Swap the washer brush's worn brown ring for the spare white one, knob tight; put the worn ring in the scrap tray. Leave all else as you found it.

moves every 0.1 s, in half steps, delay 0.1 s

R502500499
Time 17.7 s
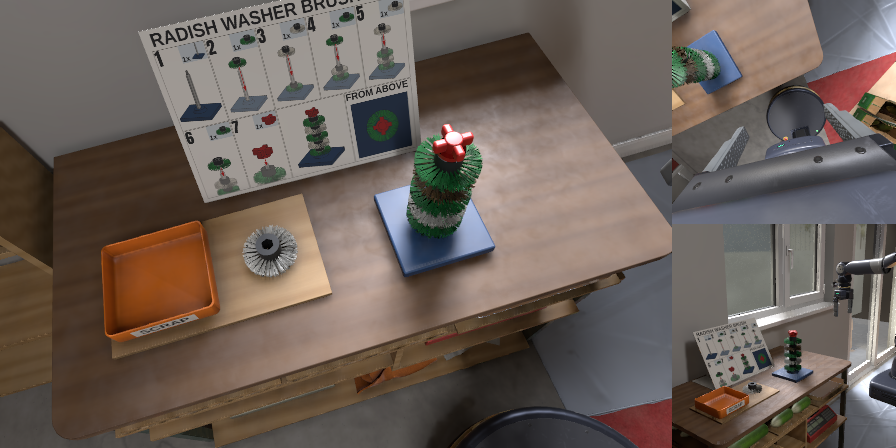C562 R592601318500600500599500514110e604525235

B501504500
B502514500
B504527500
B506539500
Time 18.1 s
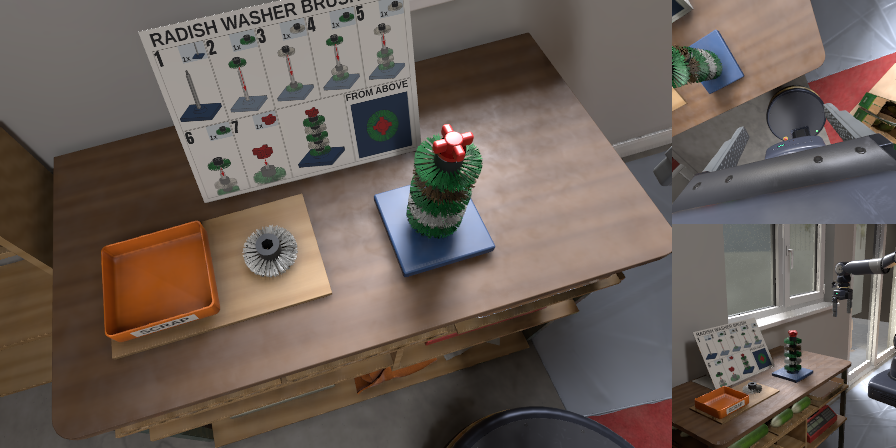C562 R587601318499600500599501514110e598525235

B507550499
B508556499
B509561499
B509561500
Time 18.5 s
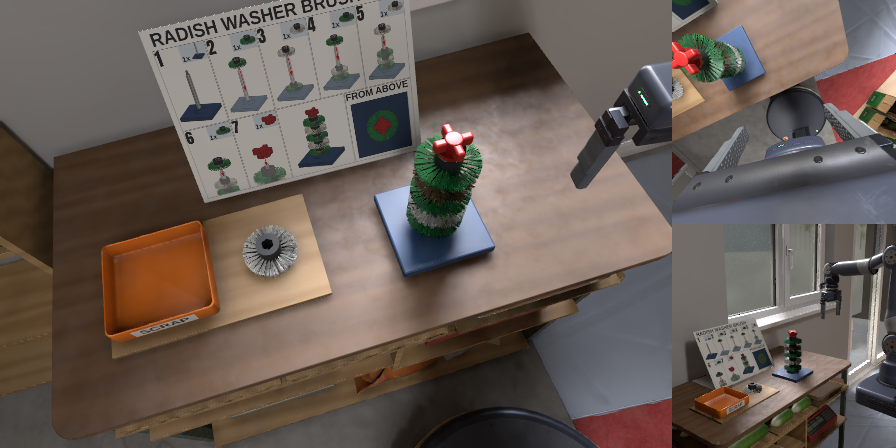C562 R563601318500600500599500514110e574525235

B509559500
B508552500
B507544499
B505533499
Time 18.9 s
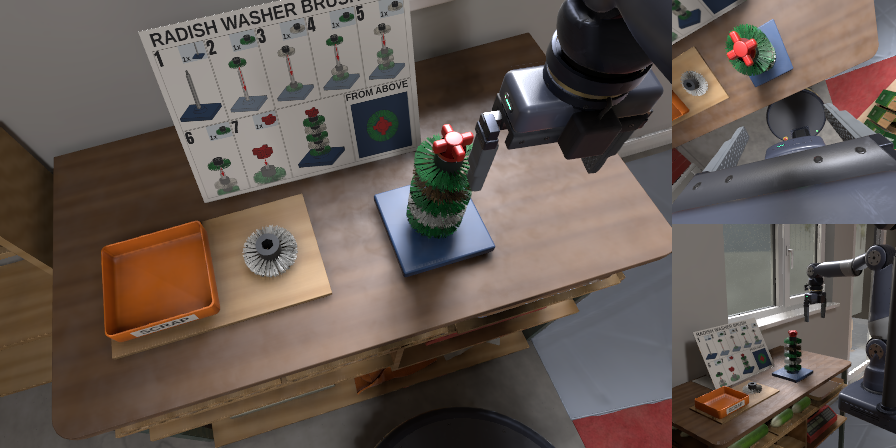C562 R539601318500600500599500514110e551525236

B503520500
hold
R504498499
hold
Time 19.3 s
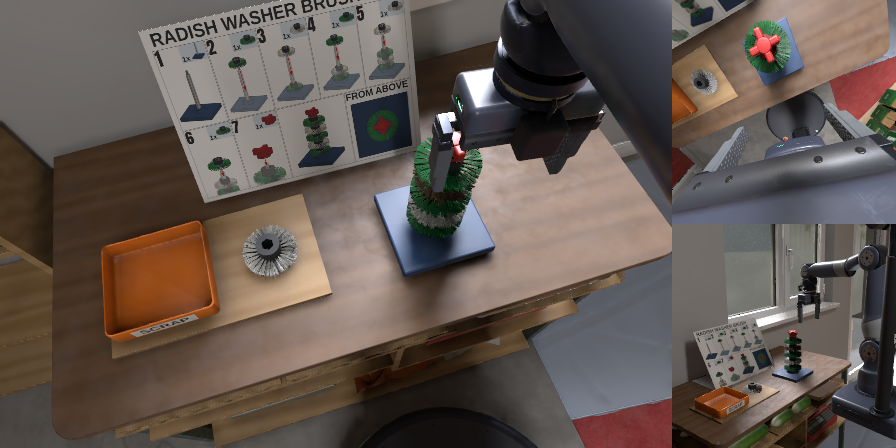C562 R535601318500600500599500514110e546525236

hold
hold
hold
R499500516500498500494
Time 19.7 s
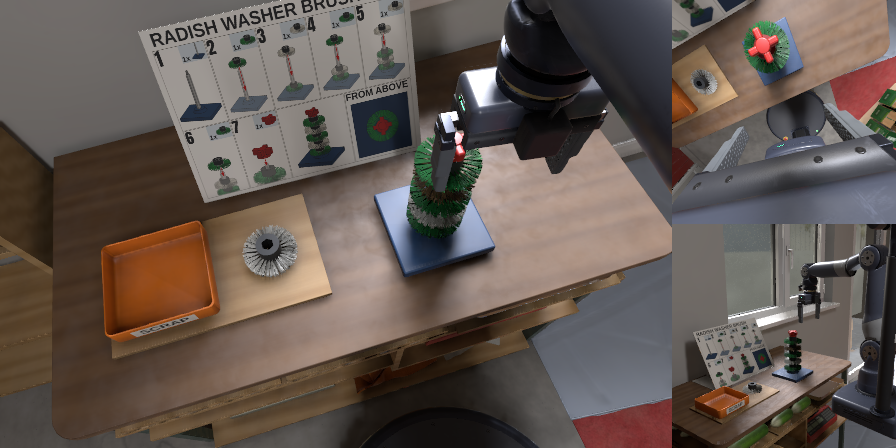C562 R535601318500600500599500514110e546525236

R495500534500496500480
R488502555500494500500
R486506572502492499479
R485516581502490499500
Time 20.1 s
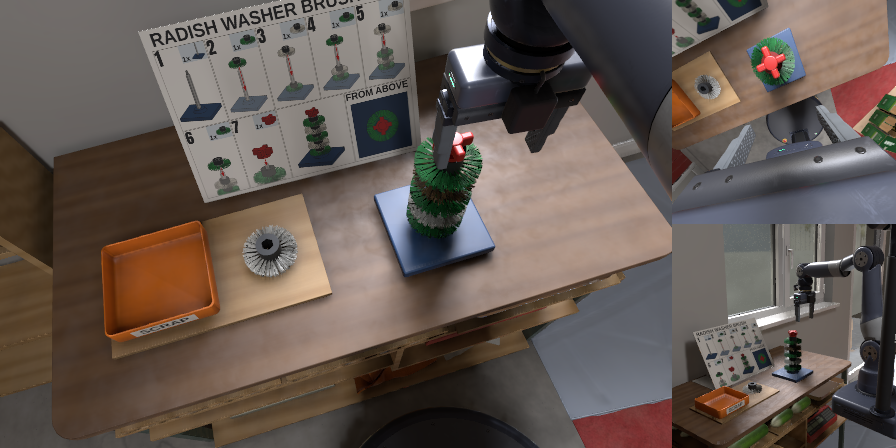C562 R533602327500600499598500517086e545526243

R485524581500488500489
R489532563501490502500
R493536542501492502500
R497528520503494500500
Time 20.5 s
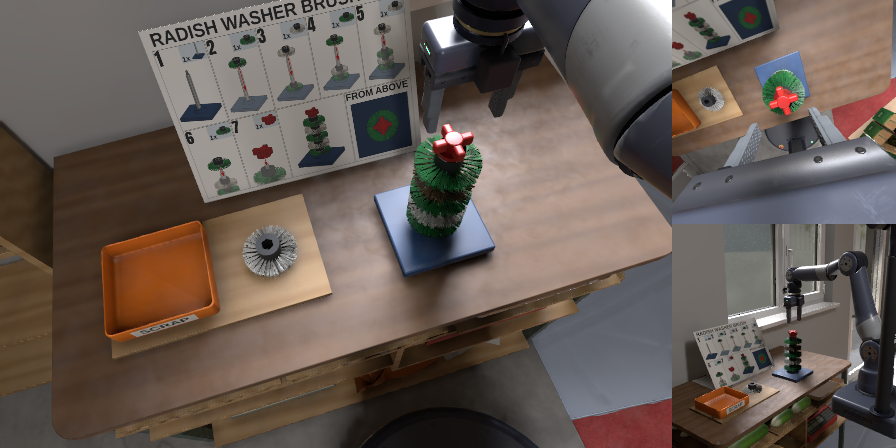C562 R530609343500600499597500525070e542532261

R498520507502496499500
R500510500
R502506499
hold
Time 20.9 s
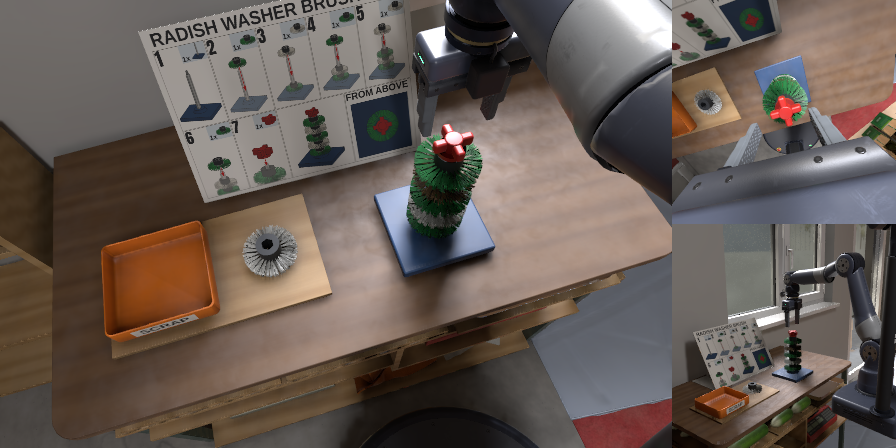C562 R529612344500600500596500527070e542533262

hold
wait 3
R503498498
hold
hold
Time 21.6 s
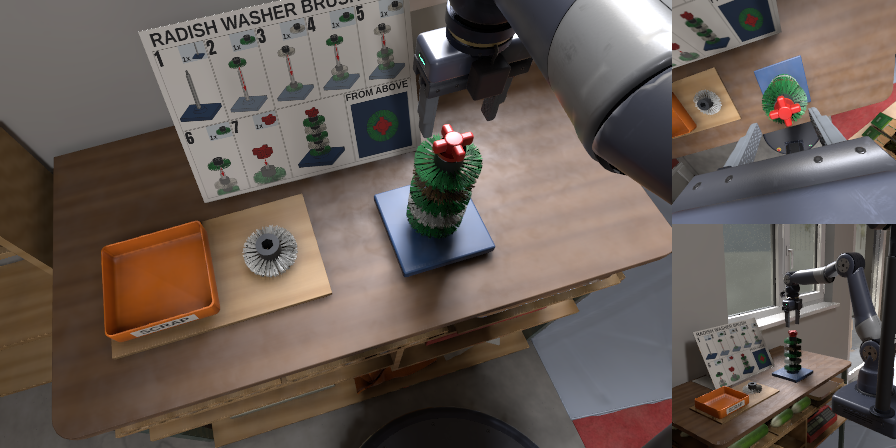C562 R530612344500600500596500527070e542533262

R500498497
hold
R502500499
R502514499
R502530499
R502542499
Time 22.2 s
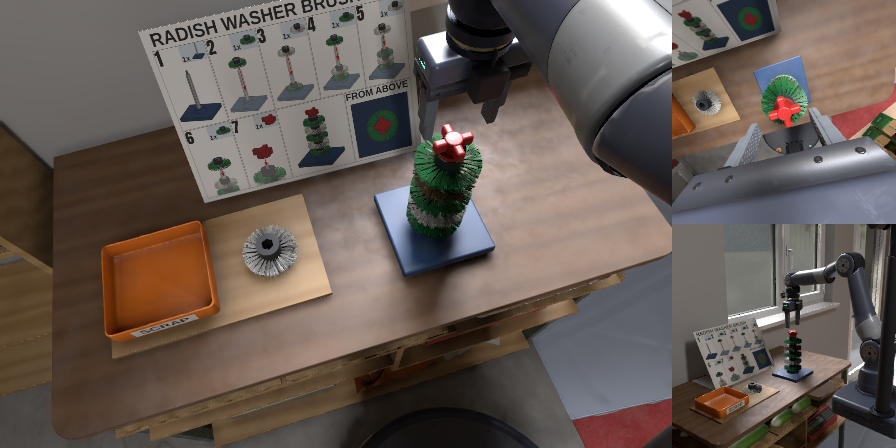C562 R530615344500600500596500527070e542533263

R502546499
R502536499
R502522499
R502510499
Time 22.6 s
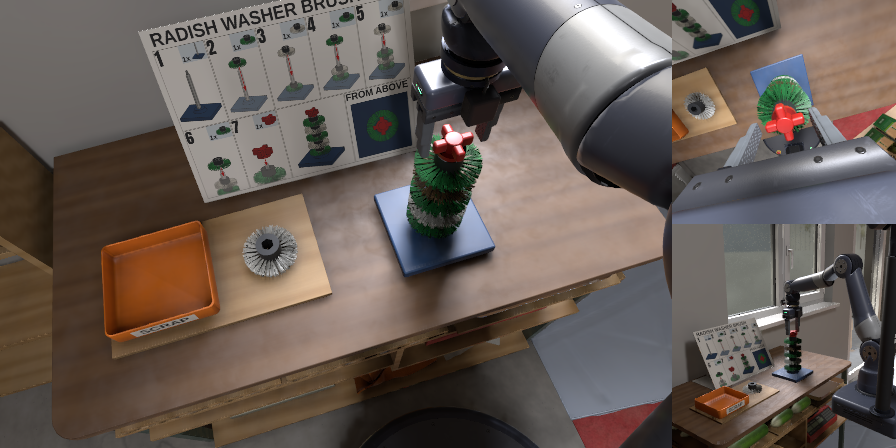C562 R530623344500600500596500527070e542534265

R502506499
hold
hold
hold
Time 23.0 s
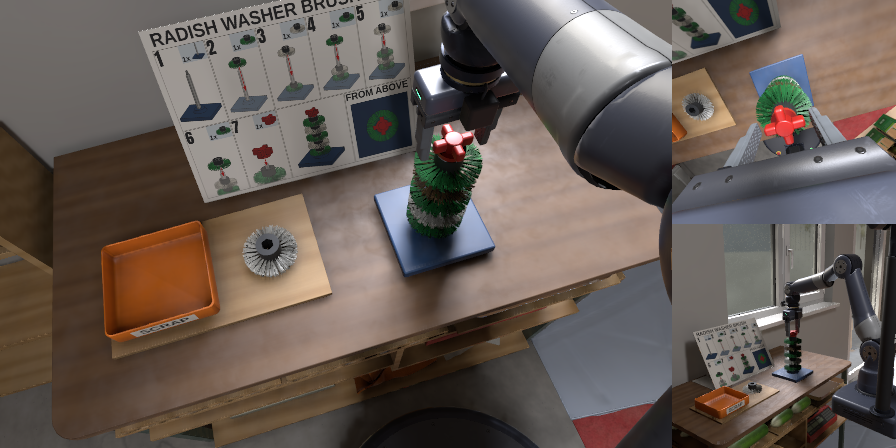C562 R530624344500600500596500527070e542534265

R500498497501498502470
hold
R502498499500500500500
hold
hold
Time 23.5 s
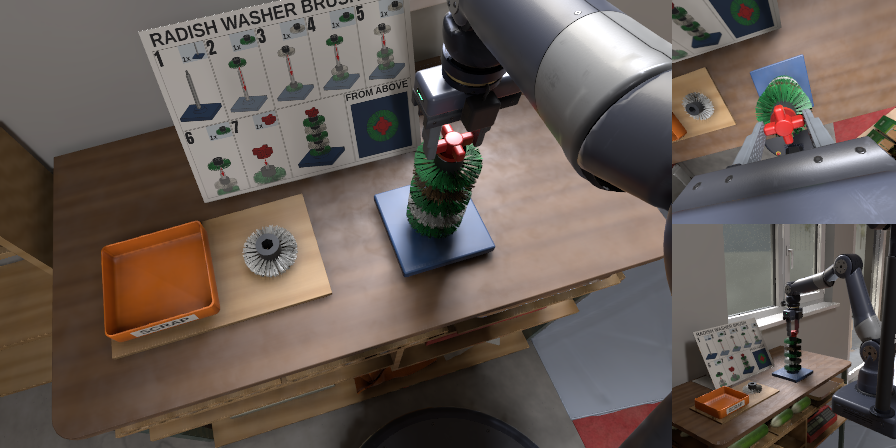C562 R530624344500600500596500528053e542534265

hold
R499498498500478500500
R499498498500436500500
R499498498500404500500
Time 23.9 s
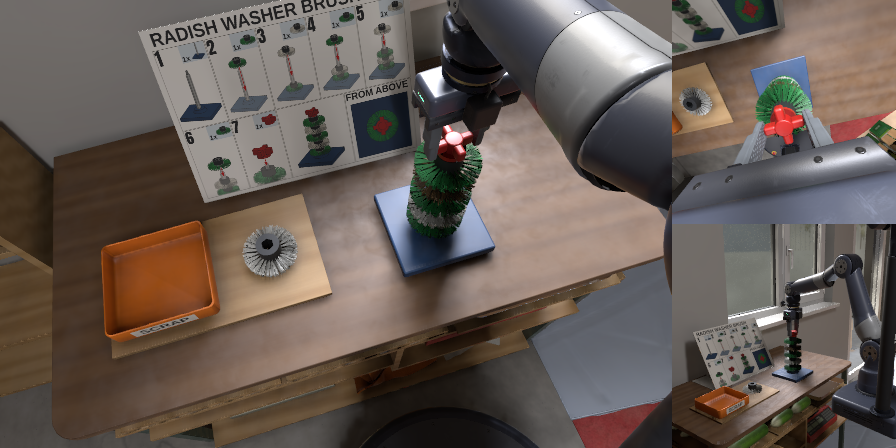C562 R530624344500600500588500547053e542534265

R499498498499394498500
R499496498499394498500
R499496498499394498500
R499496498499392498500
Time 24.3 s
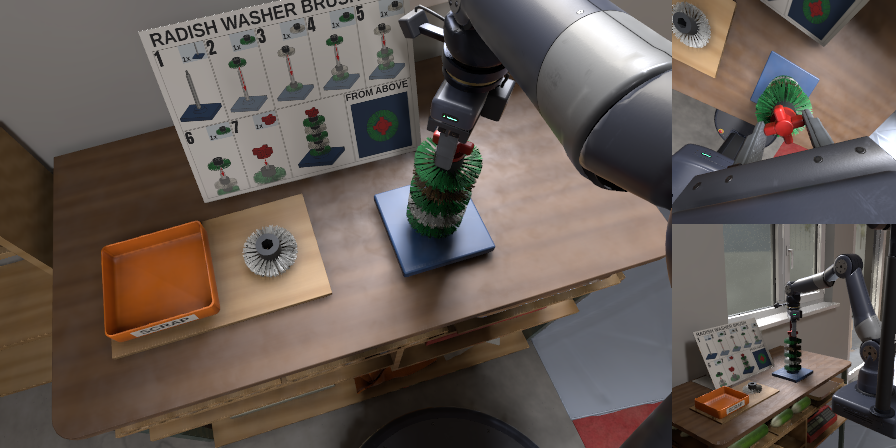C562 R530624344499600500529500596053e542534265

R499496498499394498500
R499496498499396498500
R499496498500392497500
R500496497500394497500
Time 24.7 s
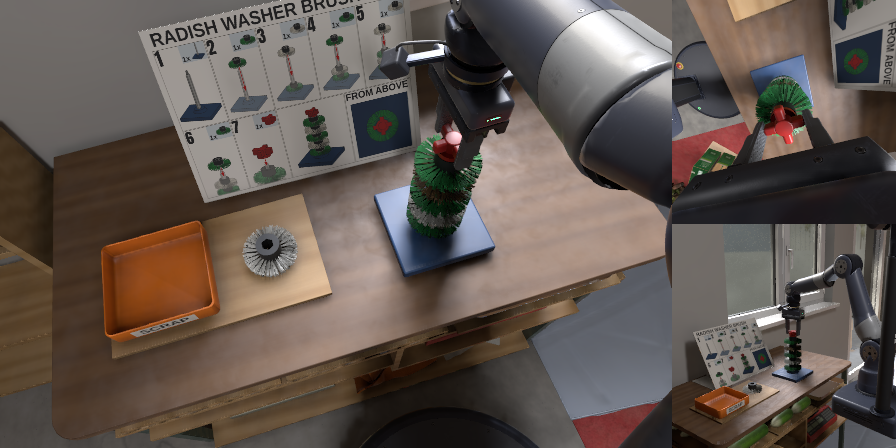C562 R530624344499600500452500588053e542534265

R500494497500396497500
R500494497500394497500
R500494497500392497500
R500494497502418499500
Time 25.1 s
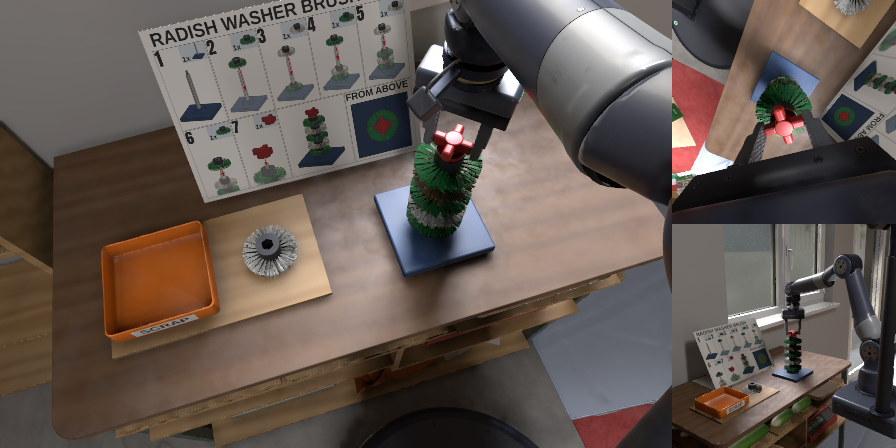C562 R530624344499600499404499528053e542534265

R500494497502460499500
hold
hold
R500498497500500500500
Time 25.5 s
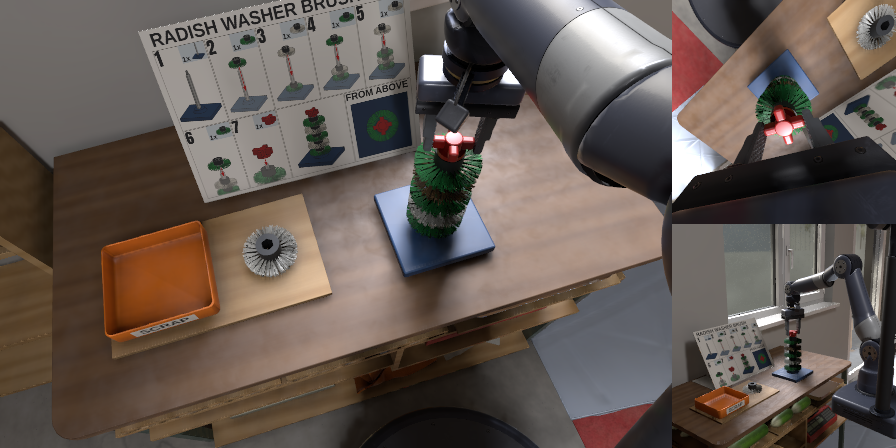C562 R530624344499600499401499511053e542534265

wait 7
R502498499500500500510
hold
hold
hold
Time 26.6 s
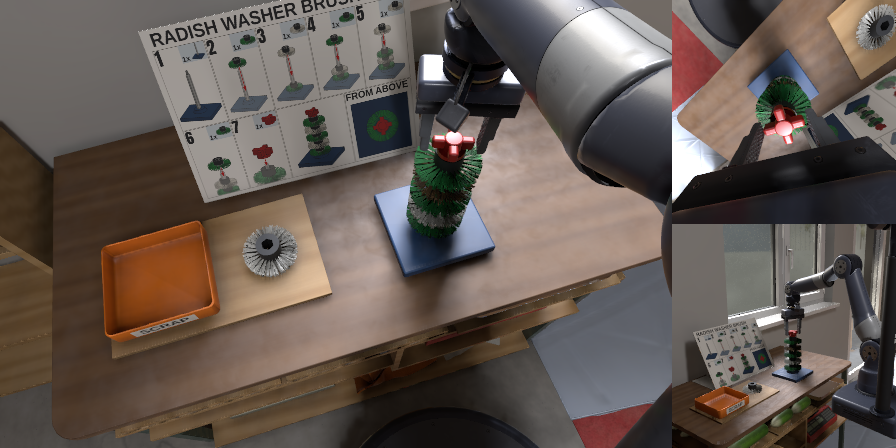C562 R530624344499600499401499511063e542534266

hold
R500498497502526499500
R500496497502568499500
R499496498502596499500
R500498500500604500500
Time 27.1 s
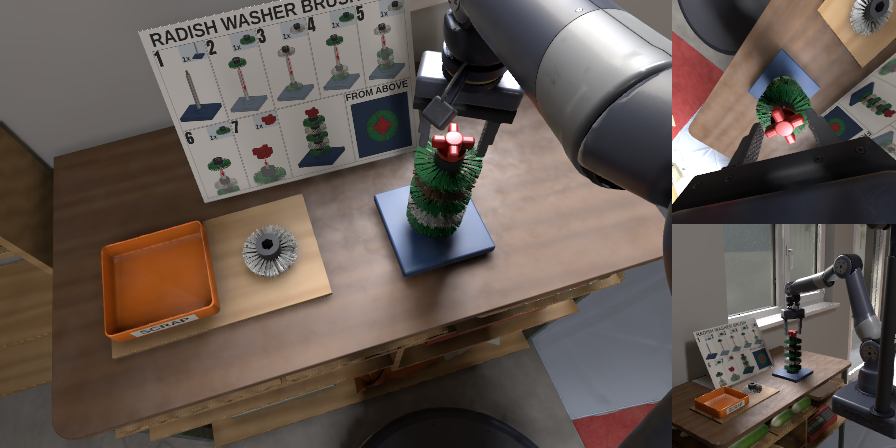C562 R530623344500600500410500543063e542534265

R502498499500606500500
R502498499500604500500
R500500497500606500500
R502500499501606502500
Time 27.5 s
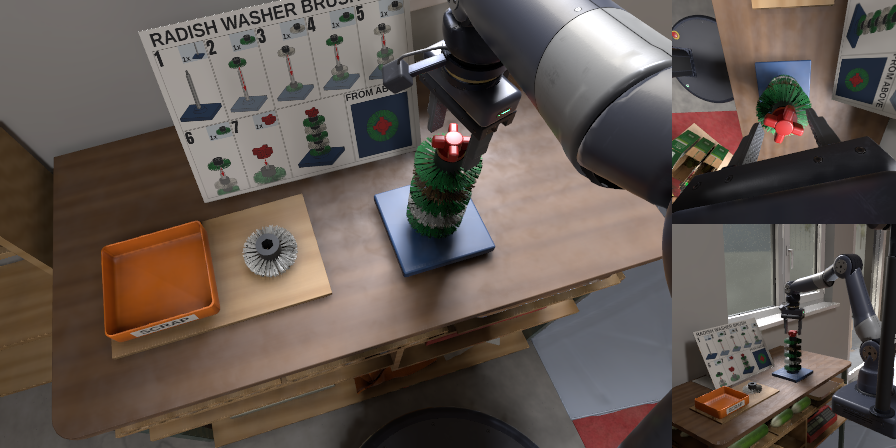C562 R530623344500600500466500594063e542534265

R502500499501606502500
R502498499500606500500
R500498497500606500500
R502500499500604500500
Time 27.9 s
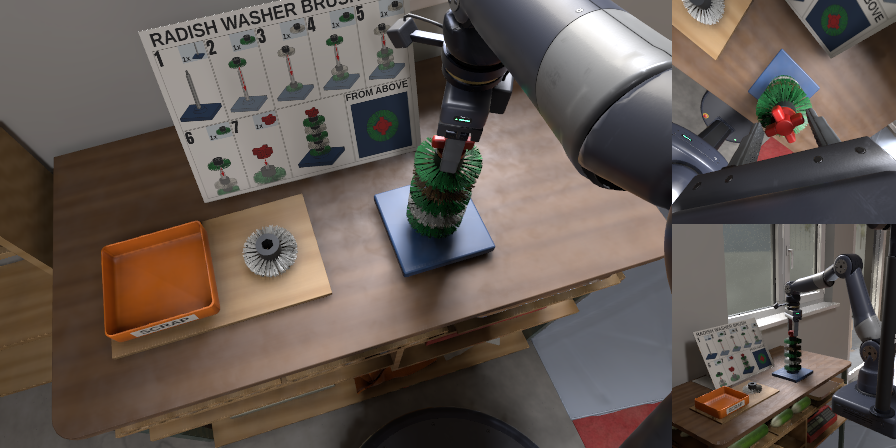C562 R530623344500600500543500590063e542534265

R502500499500604500500
R500500500500604500500
R499498498501604502500
R502498499501604502500
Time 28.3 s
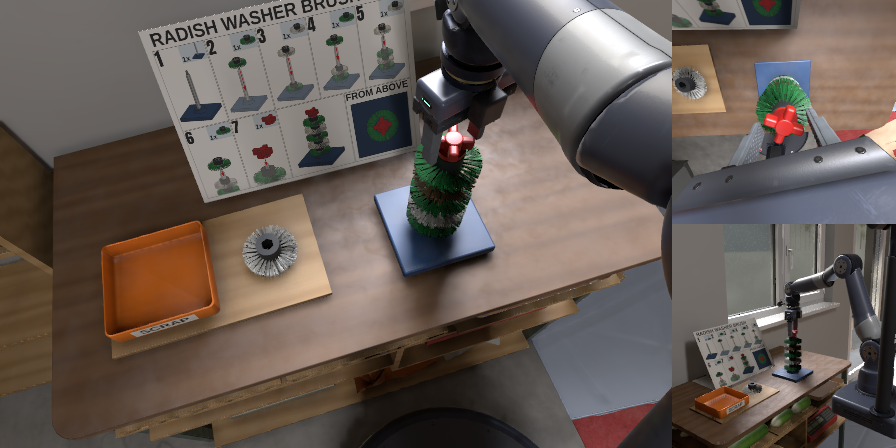C562 R530623344500600500594500533063e542534265

R503500498500604500500
R502500499500604500500
R500500500501604502500
R502498499501606502500
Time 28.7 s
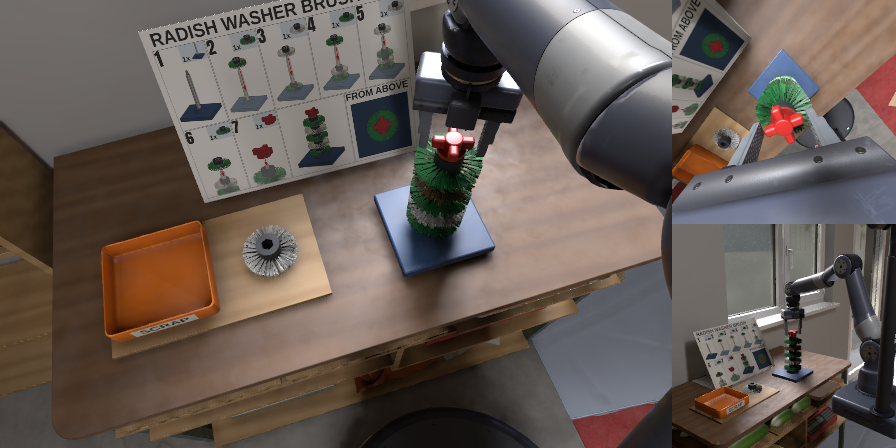C562 R530624344500600500590500457063e542534265

R500498497500604500500
R500498497500604500500
R502500499500606500500
R502500499501606502500
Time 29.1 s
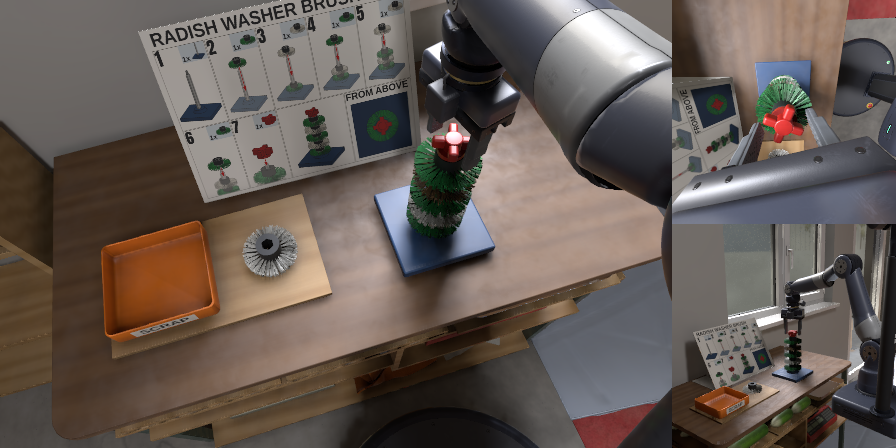C562 R530623344500600500534500406063e542534265

R502500499501578502500
R502498499500534500500
hold
hold
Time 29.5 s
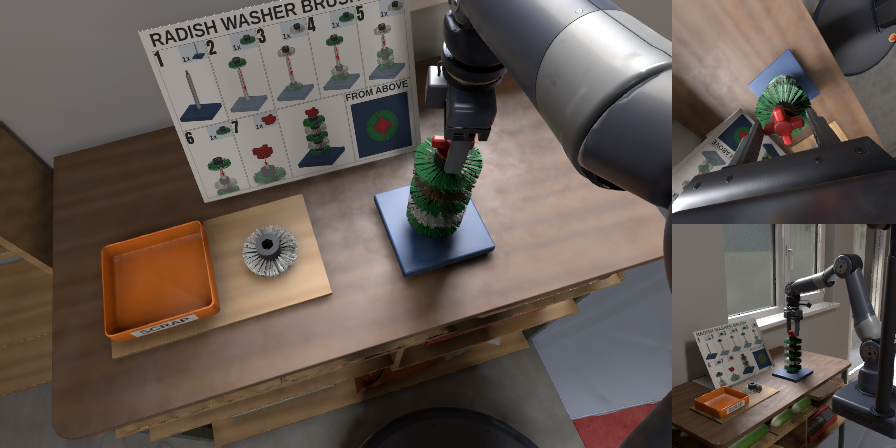C562 R530624344500600500489500401063e542534265

R502500499500500500477
hold
hold
hold
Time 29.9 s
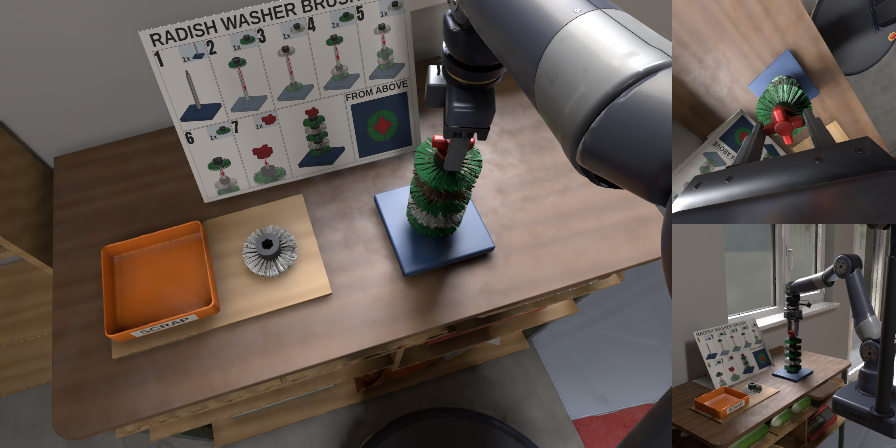C562 R530624344500600500488500401053e542534265

hold
R502498499500472500500
R502498499500430500500
R502498499500404500500
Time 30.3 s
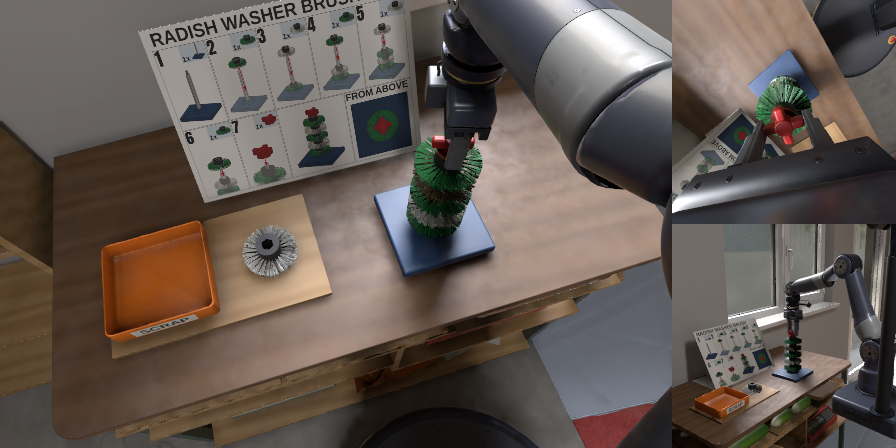C562 R530624344500600500504500400053e542534265

R502498499500396500500
R500498497500396500500
R500498497500394500500
R500498497500394500500
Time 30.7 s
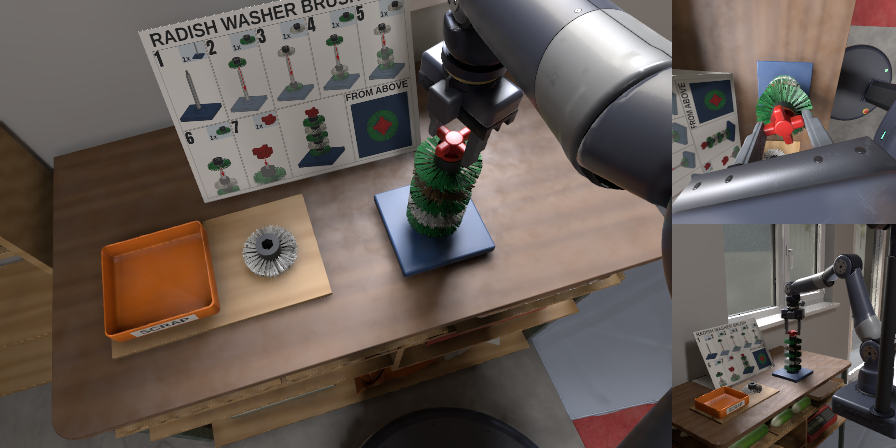C562 R530624344500600500573500431053e542534265

R502498499500396500500
R502496499500394500500
R502496499500394500500
R502496499500396500500
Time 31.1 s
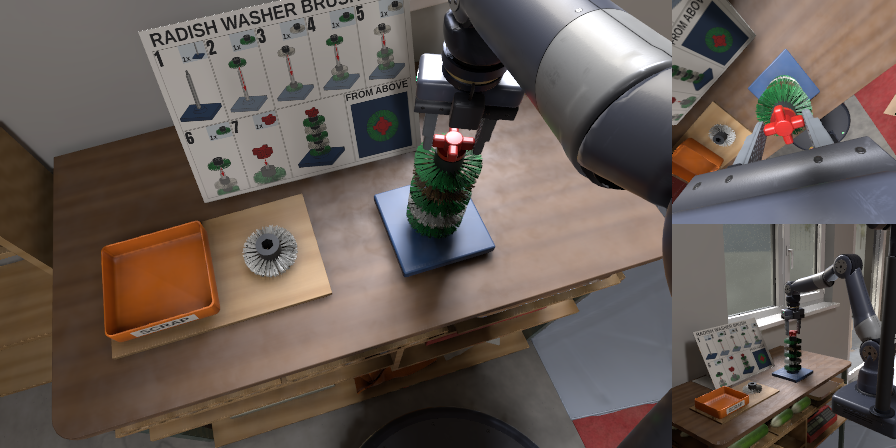C562 R530624344500600500600500503053e542534265

R502496499500396500500
R502496499502396499500
R502496499502394499500
R502496499502394499500
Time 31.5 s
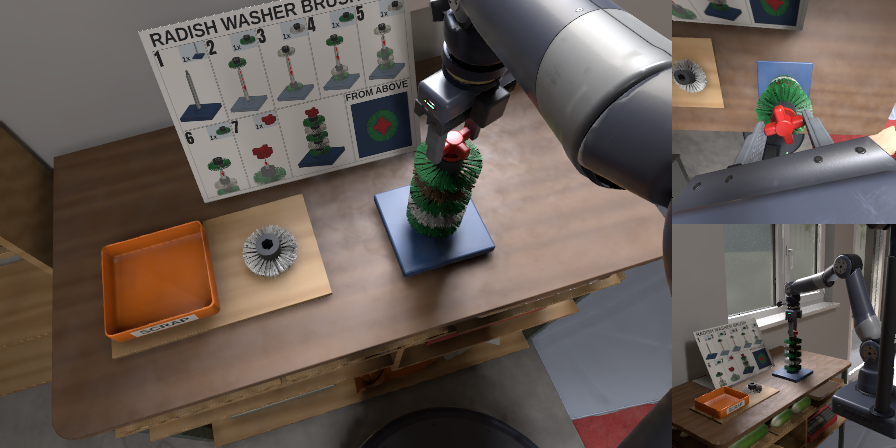C562 R530624344499600500569501572053e542534265

R502496499502394499500
R502496499502396499500
R502496499502394499500
R502496499502394499500
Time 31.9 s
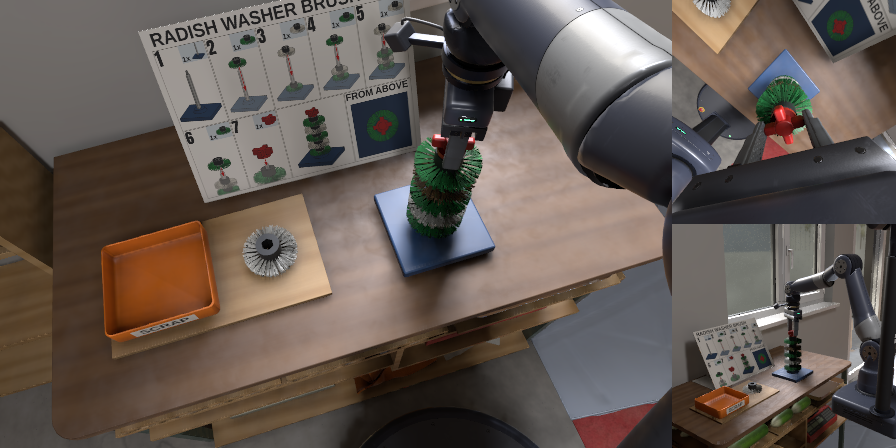C562 R530623344499600500498500600053e542534265

R502496499502394499500
R502494499502394499500
R502494499502396499500
R502494499502396499500
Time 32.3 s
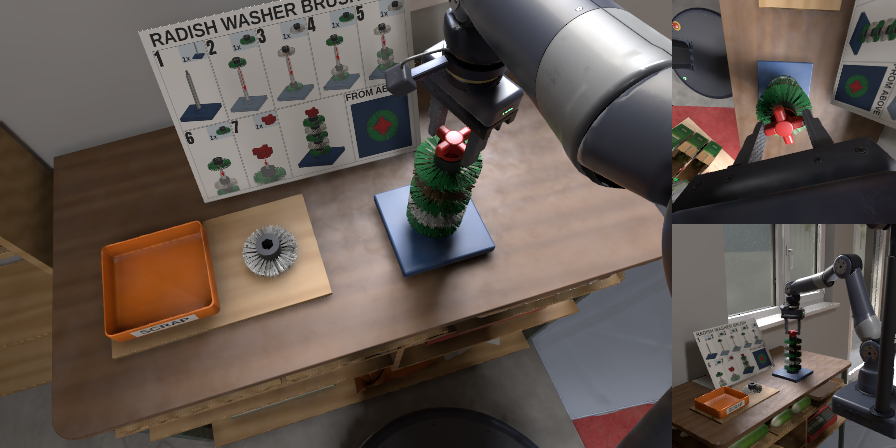C562 R530623344499600499427500568053e542534265

R502494499502396499500
R502494499502420499500
R502494499502462499500
hold
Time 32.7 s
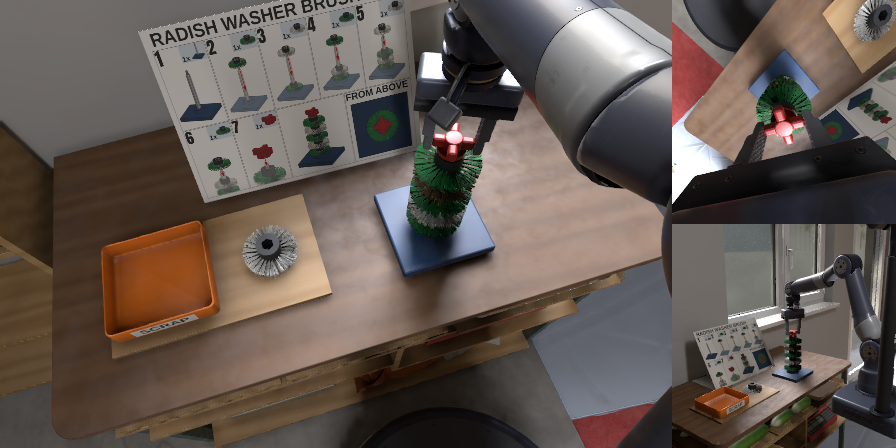C562 R530623344500600499401500512053e542534265

hold
R502498499500500500500
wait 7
R502498499500500500510
hold
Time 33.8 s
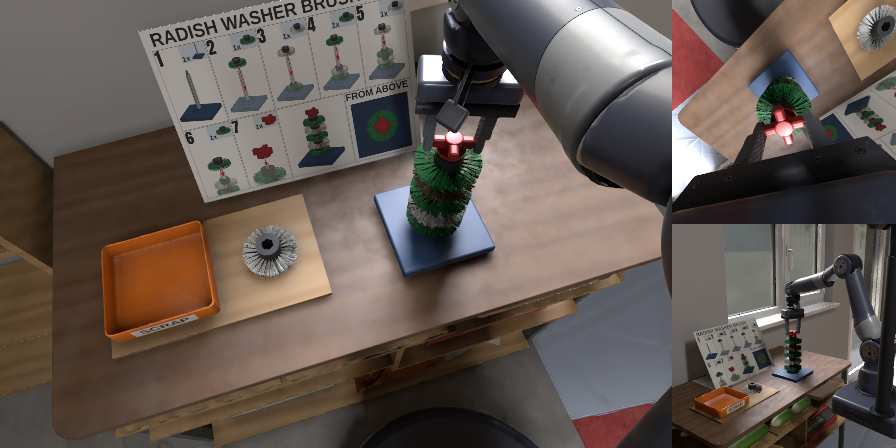C562 R530623344500600499401500511054e542534265

hold
hold
R500500497500502500500
R500498497502532499500
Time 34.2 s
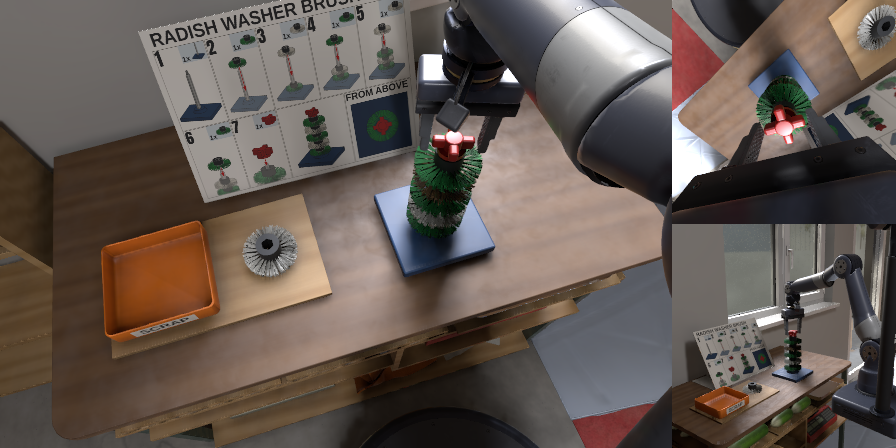C562 R530623344500600499401500511063e542534265

R500496500502574499500
R500496500501596502500
R502498499501604502500
R503498498500606500500
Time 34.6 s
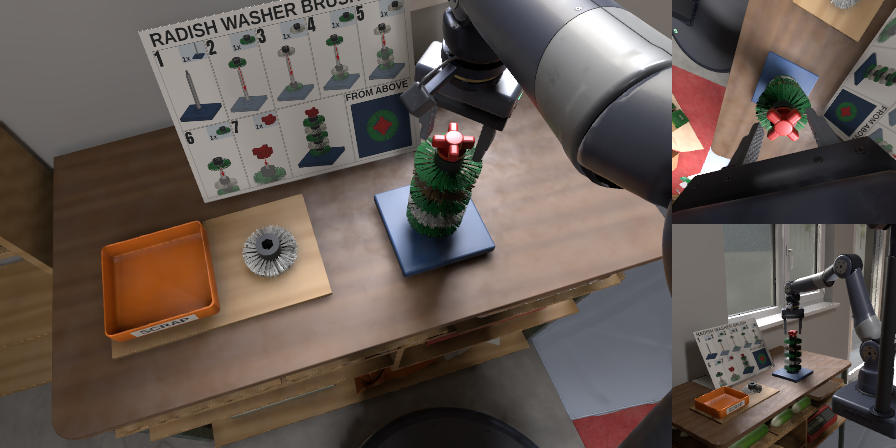C562 R530623344500600500427500569063e542534265

R502500499500606500500
R500500500500606500500
R500500497500604500500
R500498497500604500500
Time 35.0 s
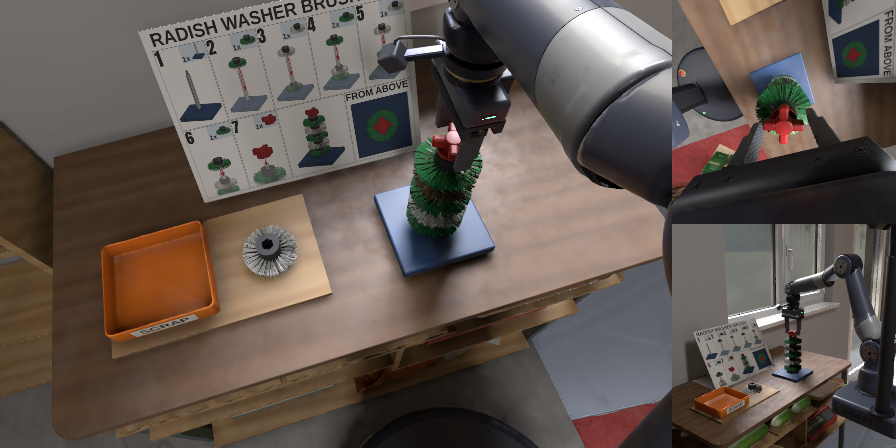C562 R530623344500600500497500600063e542534265

R502498499501606502500
R502500499501604502500
R502500499500604500500
R500498500500604500500
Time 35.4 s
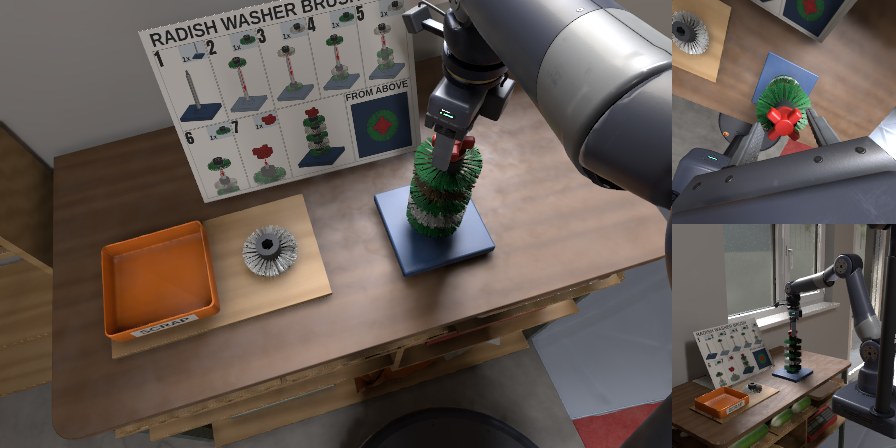C562 R530623344500600500569500572063e542534265

R500498500500604500500
R500500497501604502500
R500500497501606502500
R502498499500604500500
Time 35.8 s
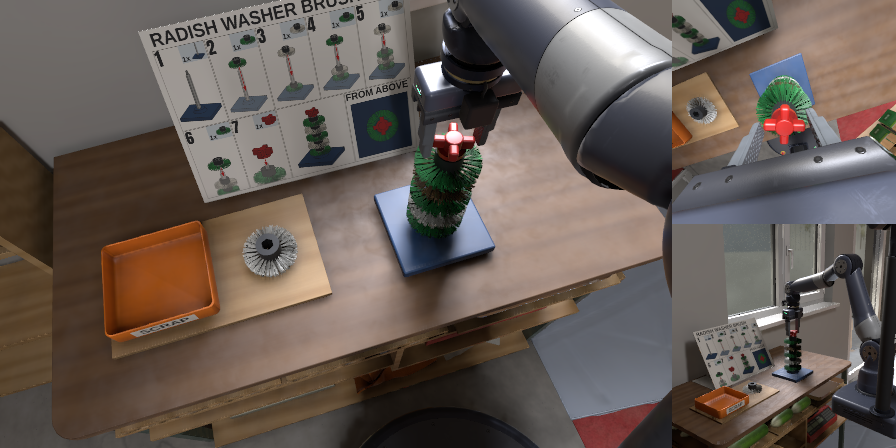C562 R530623344500600500600500503063e542534265

R502498499500606500500
R502500499501604502500
R502500499501606502500
R502500499500604500500
